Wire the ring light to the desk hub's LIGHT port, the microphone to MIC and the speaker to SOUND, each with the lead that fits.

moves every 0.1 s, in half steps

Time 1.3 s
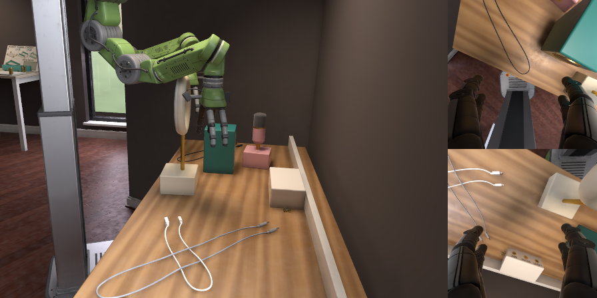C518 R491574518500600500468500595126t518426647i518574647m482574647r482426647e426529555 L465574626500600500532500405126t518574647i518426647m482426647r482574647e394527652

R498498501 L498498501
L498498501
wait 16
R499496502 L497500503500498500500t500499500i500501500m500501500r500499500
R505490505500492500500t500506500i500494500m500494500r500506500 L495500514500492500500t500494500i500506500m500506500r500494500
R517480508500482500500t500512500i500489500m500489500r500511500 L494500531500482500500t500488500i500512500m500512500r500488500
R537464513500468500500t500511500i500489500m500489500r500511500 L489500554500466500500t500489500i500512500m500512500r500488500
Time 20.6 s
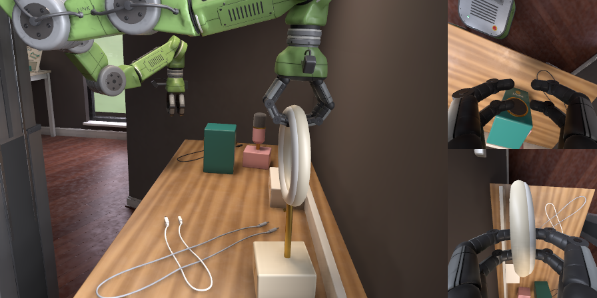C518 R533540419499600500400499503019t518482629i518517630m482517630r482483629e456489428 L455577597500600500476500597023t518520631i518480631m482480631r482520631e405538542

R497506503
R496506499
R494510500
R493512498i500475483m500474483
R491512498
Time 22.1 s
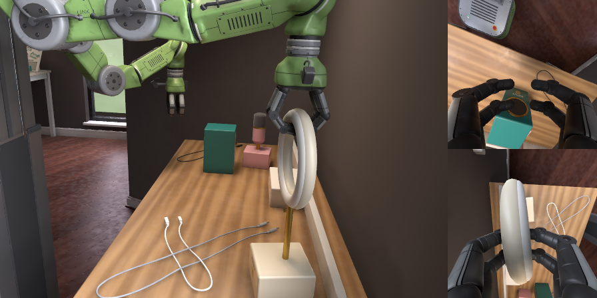C518 R533545419500600500400500503000t518491632i518504630m482505630r482493632e456492428 L455577597500600500476500597023t518520631i518480631m482480631r482520631e405538542

Rt500520484i500474478m500473478r500528476
hold
Rt501518486
R496488499
hold
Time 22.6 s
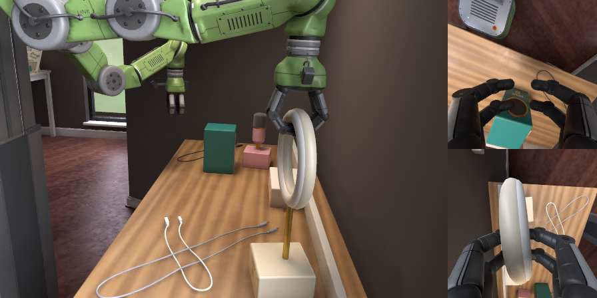C518 R533545419499600500400499503000t519493630i518503630m482504630r482495630e456491428 L455577597500600500476500597023t518520631i518480631m482480631r482520631e405538542

R498490499m500474477
hold
hold
R494488500500500500500
Ri500475477
Rt500517485i500476477m500475477r500526477
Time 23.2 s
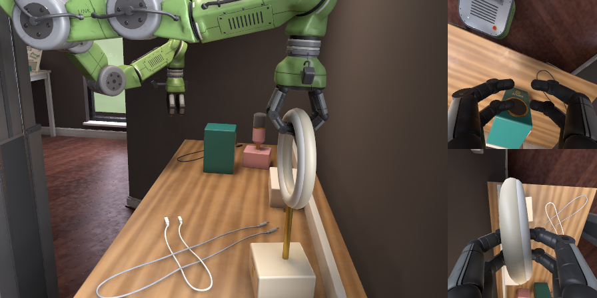C518 R533545419498600500400498503000t519493630i518503630m482504630r482495630e457491428 L455577597500600500475500597023t518520631i518480631m482480631r482520631e405538542

Rt500516485i500477477r500525477
Rm500476477
R494488500t499515486i500478478m500477477r500524477
Rt499514486i500479478
Rm500478477r500523477
R496488501500500500500t499513486i500480478m500478478r500522477
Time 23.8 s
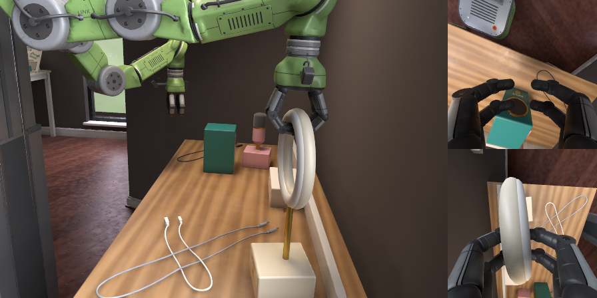C518 R532545419498600500400498503000t520493629i518503629m482505629r482494629e456491428 L455577597500600500476500597023t518520631i518480631m482480631r482520631e405538542

R496498501t499512488i500482481m500480480r500520480 L498498499t500499500i500501500m500501500r500499500
R498504501499500496500t499500497i500497495m500495494r500506494 L505496488500498500500
R496506499t500479507i500524508m500522507r500479507 L516494475500496500500
R496504499t500466510i500542512m500540511r500462511 L534488456499494498500
Rt500466509i500539511r500462510 L548484438499492498500
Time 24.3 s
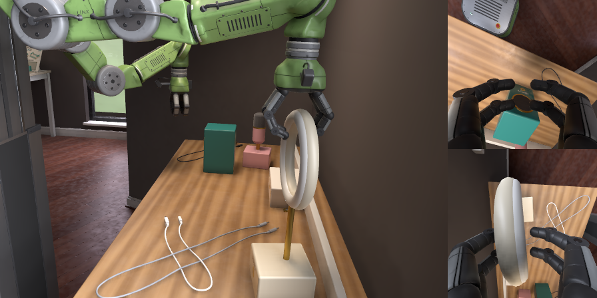C518 R533546419500600500400500503044t519468636i518528637m482528637r482471637e456492427 L461575590500600500472500596022t518519631i518481630m482481630r482519630e405537541

R498504499t499481504i500523504m500524504r500476504 L562480422500490500500
Rt499495501i500507500m500508500r500493500 L572476411500490500500
Rt500502501i500501500m500501500r500501500 L573476408498490501500
R500498500t500503500i500499500m500498500 L573476408498488499500
Rt500502500i500498500r500503500 L571476409498488499500
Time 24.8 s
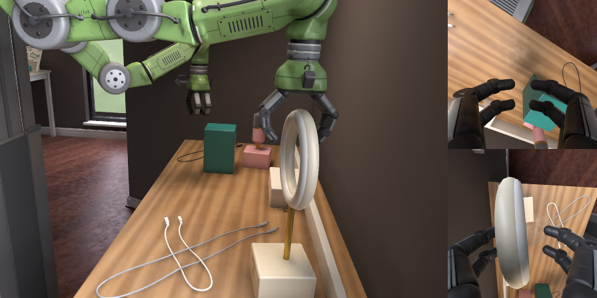C518 R533546419499600500400499503066t519459639i518542639m482542639r482458639e457492428 L480570566499600501462499593021t518519631i518481630m482481630r482519630e412535540

Rm500498500 L572474411498488499500
R498498499t500501500i500498500m500498500 L572474411498488499500
Rm500498500r500502500 L573474408499488498500
Rt500501500 L573474408499488498500
R498500501i500499500 L573474408498488499500
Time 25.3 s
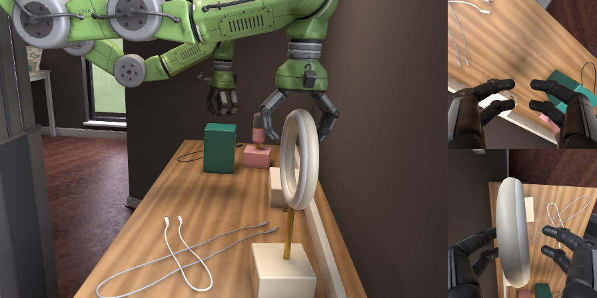C518 R534546419499600500400499503063t519461638i518540639m482540639r482461639e457492427 L501563541499600501452499588021t518519631i518481630m482481630r482519630e427529536

R498498501t500501500i500499500m500499500 L574474410498488499500
Rt500501500i500498500m500498500r500501500 L574474410497488497500
R498498499 L572474411499488496500
R498498501i500499500m500499500 L568474414499490498500
R500498500 L561474424498490499500
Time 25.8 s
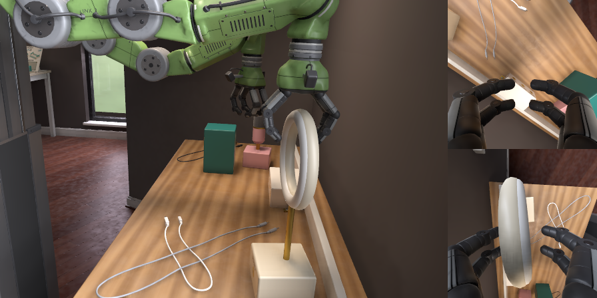C518 R534546419500600500400500503061t519462638i518538639m482538639r482461639e457491428 L519558519499600501444499583021t518519631i518481630m482481630r482519630e447522527

L548478440497492497500
R498496501 L533484458499494496500
R496494501 L519490477
R496490501 L506494492
R497482503
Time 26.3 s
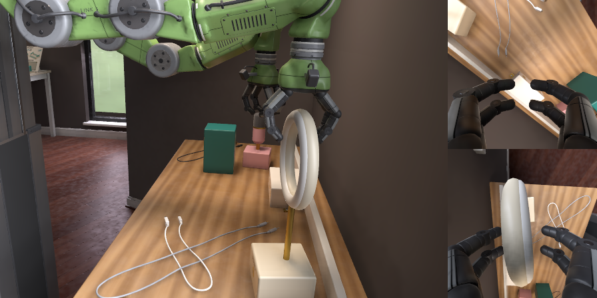C518 R535545419499600500400499503061t519462638i518538639m482538639r482461639e458491427 L528555508500600500440500580021t518519631i518481630m482481630r482519630e456519522

R499468502
R498452501
R496436501
R493428498
R485430491e503470495
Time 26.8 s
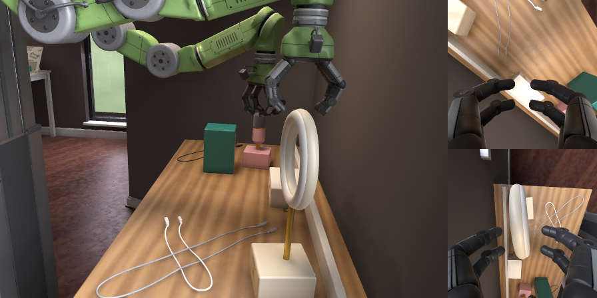C518 R534530418500600500400500503060t519462638i518538639m482538639r482462639e458483427 L528555508500600500440500580021t518519631i518481630m482481630r482519630e456519522

R476438479e493478489
R459456461500500500500e477482481
R440470443e462498475
R423488427e453514469
R416498417
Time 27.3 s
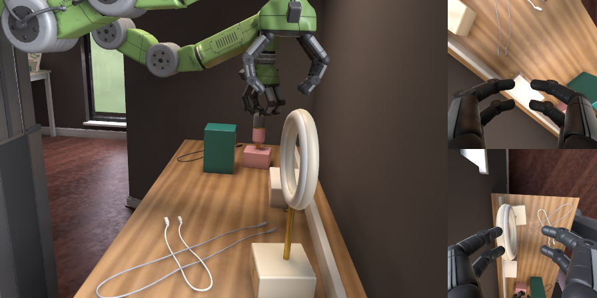C518 R520521404501600500400501503060t519462638i518538639m482538639r482462639e449482422 L528555508500600500440500580021t518519631i518481630m482481630r482519630e455518522

R413500413
R411500414
R412502416e449512470
R417502418e457516470
R425500427e464510472
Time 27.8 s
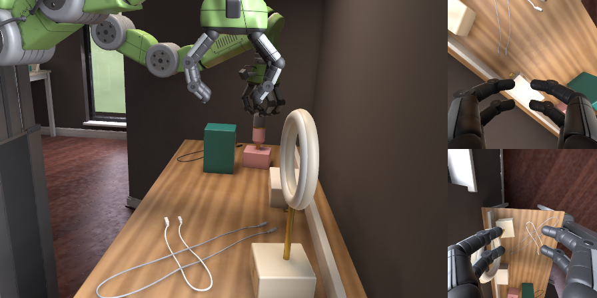C518 R498521381501600500400501503060t519462638i518538639m482538639r482462639e433485414 L528555508500600500440500580021t518519631i518481630m482481630r482519630e456519522

R437500440e472506478
R456500458e483504484 Le495462503
R473500476 Le495462503
R485500491 Le495462503
hold
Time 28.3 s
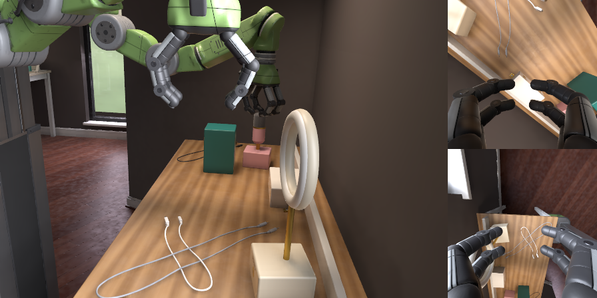C518 R490522373500600500400500503060t519462638i518538639m482538639r482462639e428486411 L528555508500600500440500580021t518519631i518481630m482481630r482519630e456519522

hold
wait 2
Le495462503
R497496505 L497496503
hold
hold
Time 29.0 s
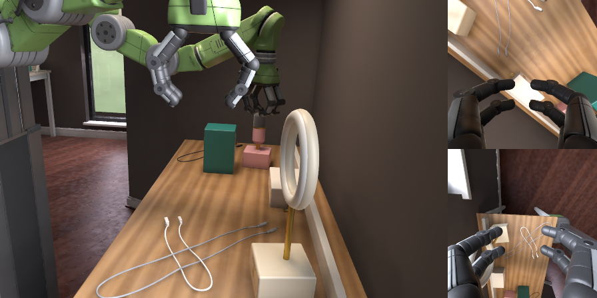C518 R490521373500600500400500503060t519462638i518538639m482538639r482462639e428486411 L528555508500600500440500580021t518519631i518481630m482481630r482519630e456519522

L497498503
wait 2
R497502503 L497502503
R497512503e504514499 L497512503e504512501
R499522502e504526499 L497522503e504524501
R499530502e504534499 L496532501e504532499
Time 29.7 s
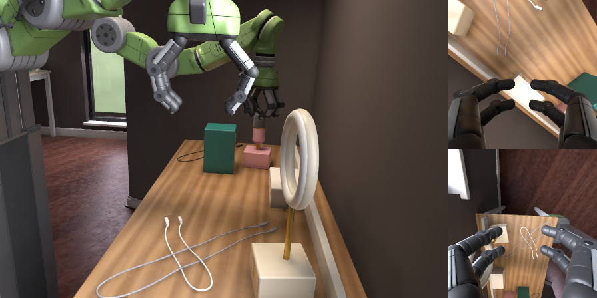C518 R490525374500600500400500503060t519462638i518538639m482538639r482462639e428489411 L527558509500600500440500580021t518519631i518481630m482481630r482519630e456522522

R499538502e504540499 L498538501e504536499
R497548503e502548499 L499548502e502542499
R496548501e502550499 L499550502e502546501
R496544501e504548499 L496546501e504546499
R499540502e504544499 L496538501e504542499
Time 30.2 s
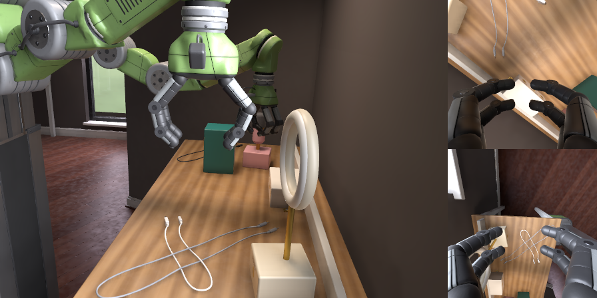C518 R490537374500600500400500503060t519462638i518538639m482538639r482462639e428501411 L528571509500600500440500580021t518519631i518481630m482481630r482519630e455534522

R499540502e504542499 L497538503e504540501
R497538503e504542499 L499540502e504540501
R497540503e504544499 L499542502e504542499
R498542501e504544499 L496542501e504542499
R498538501e504540499 L496538501e504540499
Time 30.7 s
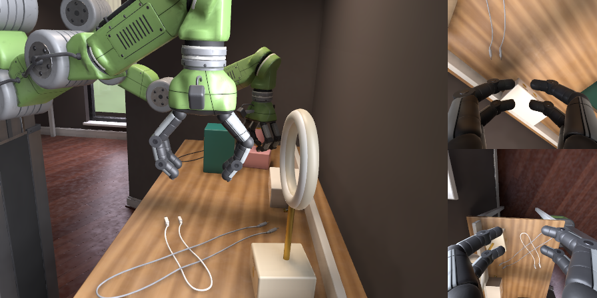C518 R490549374500600500400500503060t519462638i518538639m482538639r482462639e428513411 L527582509500600500440500580021t518519631i518481630m482481630r482519630e455545522

R496538501e504542499 L496538501e504540499
R497542503e502544499 L497540503e504542501
R499542502e504544499 L499542502e504542501
R499542502e504544499 L499542502e504542501
R499540502e504542499 L498540501e504540499
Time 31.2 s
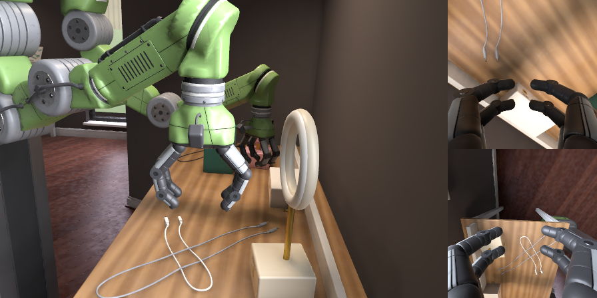C518 R490559374500600500400500503060t519462638i518538639m482538639r482462639e428525411 L528593509500600500440500580021t518519631i518481630m482481630r482519630e455557522

R497538503e502542499 L496538501e504540499
R496540501e504542499 L496540501e504540499
R498540501e504542499 L497540503e504540501
R499538502e504542499 L499538502e504540501
R499538502e504542499 L499540502e504540501
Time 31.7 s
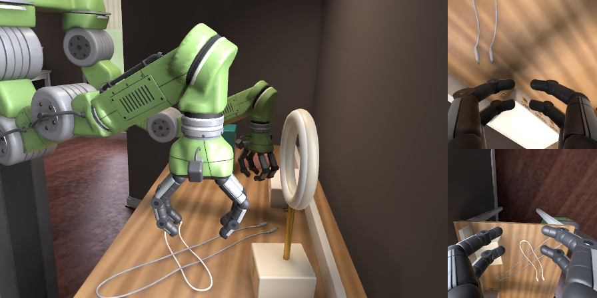C518 R490572374500600500400500503060t519462638i518538639m482538639r482462639e428536411 L527605509500600500440500580021t518519631i518481630m482481630r482519630e456568522

R499540502e502542499 L496540501e502540499
R496536501e502538499 L496536501e504538499
R496526501e502532499 L498526501e506532500
R499516502e504520499 L499516502e506522500
R499506502
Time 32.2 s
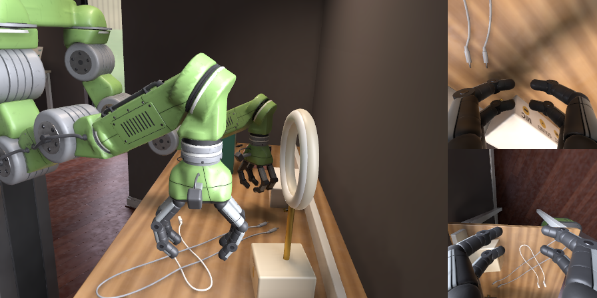C518 R490581374500600500400500503060t519462638i518538639m482538639r482462639e428545411 L528614509500600500440500580021t518519631i518481630m482481630r482519630e456578522

hold
L496500501
hold
hold
L497504488
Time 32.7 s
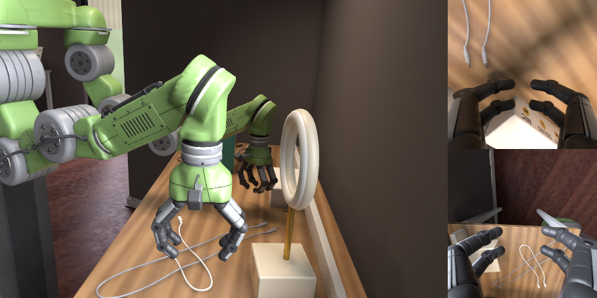C518 R490581374500600500400500503060t519462638i518538639m482538639r482462639e428545411 L527614509500600500440500580021t518519631i518481630m482481630r482519630e456578522

L495508472
L493516448
L489524428
L489528418498500501500
L489526420
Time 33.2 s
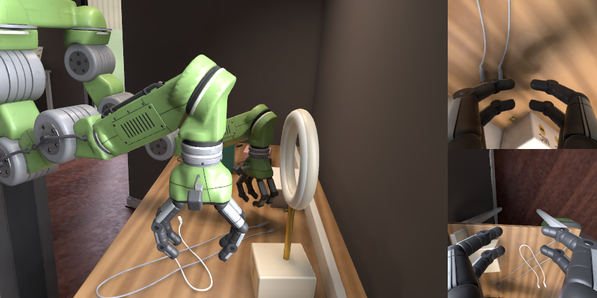C518 R490581374500600500400500503060t519462638i518538639m482538639r482462639e428545411 L526620493500600500440500580021t518519631i518481630m482481630r482519630e455580515

L491518442
L493512465
L496504485
hold
hold
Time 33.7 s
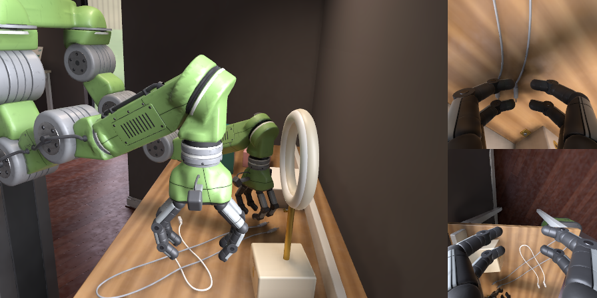C518 R490581374500600500400500503060t519462638i518538639m482538639r482462639e428545411 L525623484500600500440500580021t518519631i518481630m482481630r482519630e455579511

hold
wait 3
L499500502
hold
hold
hold
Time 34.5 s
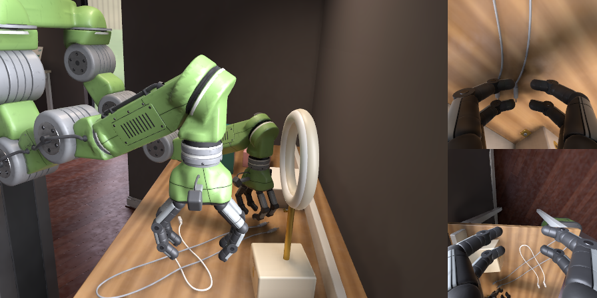C518 R490581374500600500400500503060t519462638i518538639m482538639r482462639e428545411 L525623484500600500440500580021t518519631i518481630m482481630r482519630e455580511

L499506498
L501516496
L502528493
L502534493t500497500i500503500m500503500r500497500
L499530498t500495500i500505500m500505500r500495500
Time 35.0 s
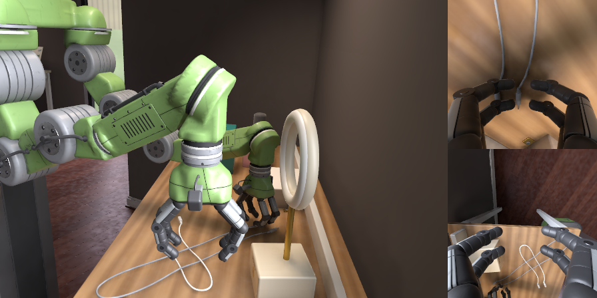C518 R490581374500600500400500503060t519462638i518538639m482538639r482462639e428545411 L526628482500600500440500580021t518519631i518481630m482481630r482519630e455580510

L495522503
L492514508t500496500i500505500m500505500r500495500
L492506510t500497500i500505500m500502500r500495500
L494502508t500497500i500505500m500499500r500495500
Lt500497500i500505500r500495500
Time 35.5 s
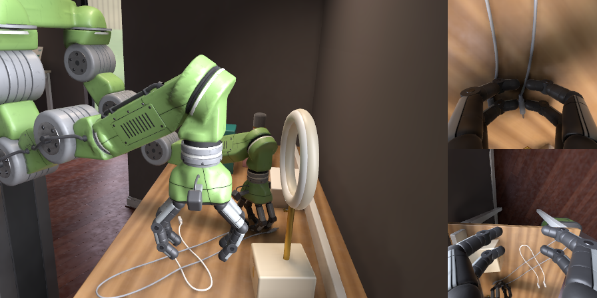C518 R490581374500600500400500503060t519462638i518538639m482538639r482462639e428545411 L525633483500600500440500580006t518512631i518489631m482487631r482511631e454582511

Lt500496500i500505500r500495500
L499500502i500505500r500495500
Lt500496500i500505500r500501500
Lt500496500i500505500
Lt500496500i500506500
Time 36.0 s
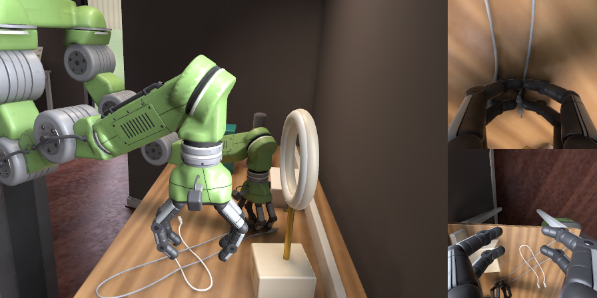C518 R490581374500600500400500503060t519462638i518538639m482538639r482462639e428545411 L525632483500600500440500580000t518508631i518494632m482484631r482509631e454582511

Lt500497497i500506496m500506497r500494497
Lt500489491i500517487m500517490r500482489
Lt500482485i500526477m500525483r500474481
Lt500480484i500528475m500527481r500473478
hold
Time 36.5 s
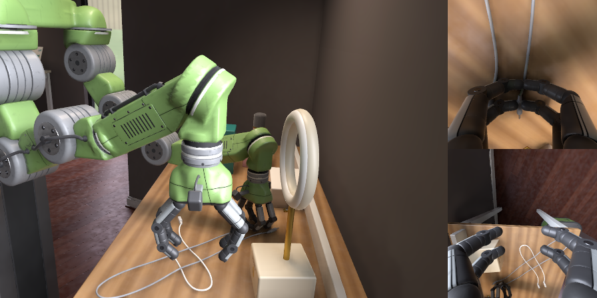C518 R490581374500600500400500503060t519462638i518538639m482538639r482462639e428545411 L525633483500600499440500580000t518507631i518495631m482487629r482506629e454582511

Lr500474479
Rt500502498i500497496m500497496r500503496
Rt500508493i500492492m500491492r500509492 L499494502
Rt500512493i500488493m500488493r500512493 L497484503m500527480r500474478
Ri500489495m500489495r500511495 L498470507500502500500
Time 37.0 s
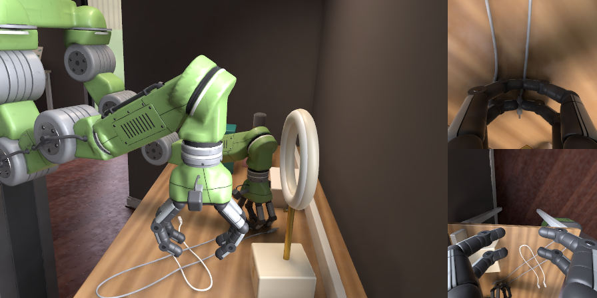C518 R490581374500600500400500503050t519467634i518533634m482532633r482468634e428545411 L525632483500600500440500580000t518507631i518495631m482487630r482506630e454582512

Rt500505498i500491498m500491498r500509498 L496460518500506500500
Rt500502499i500494499 L496458540500514500500
Rt500502500i500495500m500495500r500505500 L494464566500524500500
Rt500503500m500497500 L492474595500534500500
Rt500504500i500499500m500500501r500501500 L491484616501542502500
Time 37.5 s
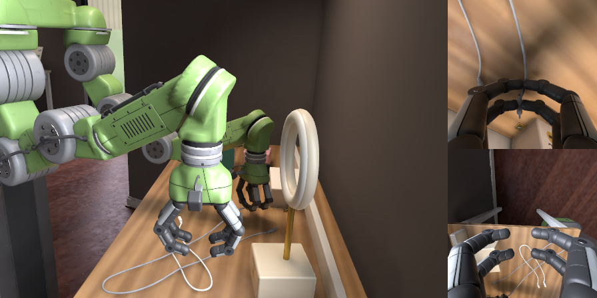C518 R490581373500600500400500503029t519475631i518521631m482521630r482479631e428545411 L524622497500600499455501589000t518507631i518495631m482487630r482506630e452583518

Rt500506498i500496498m500497498r500504498 L490488627501546502500
Rt500502500i500499500m500499500r500501500 L491490631501548502500
Rt500501499i500497499m500496499r500503499 L492492628502548499500
Rt500500501i500501501m500501501r500499501 L496494619502544499500
L503502597502536501500
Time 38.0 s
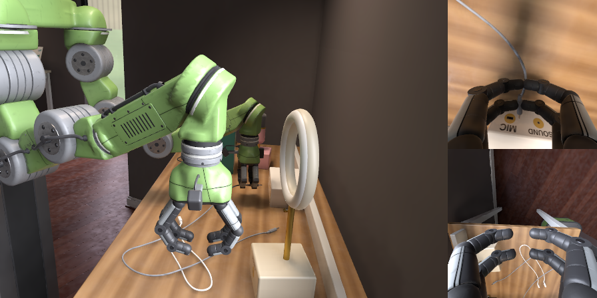C518 R490581374500600500400500503023t519479630i518518630m482518630r482482630e428545411 L522620530500600499496501600000t518507631i518495631m482487630r482506630e449583533

L512512571502528501500
Ri500501500 L519518541500516500500
Ri500501500 L519520518500506500500
L516516504
L510510499
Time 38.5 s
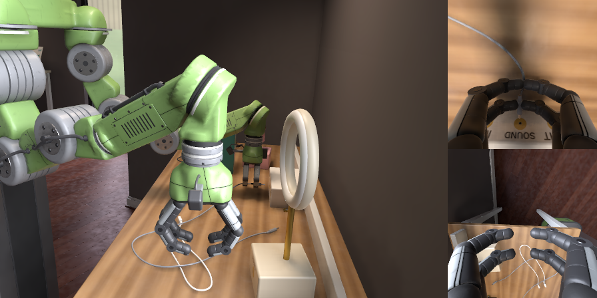C518 R490581374500600500400500503024t519480631i518520631m482520630r482481631e428545411 L527625541499600499510501599000t518507631i518495631m482487630r482506630e453582537

hold
hold
Le493482498
hold
hold
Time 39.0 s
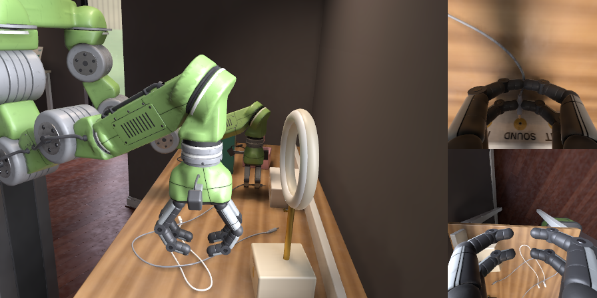C518 R490581374500600500400500503024t519480631i518520631m482520630r482481631e428545411 L528625541499600500510501599000t518507631i518495631m482487630r482506630e453581537

hold
Li500528475
hold
L501498502499502498500
L507500502499502496500
L513500503
L515500502501500496500
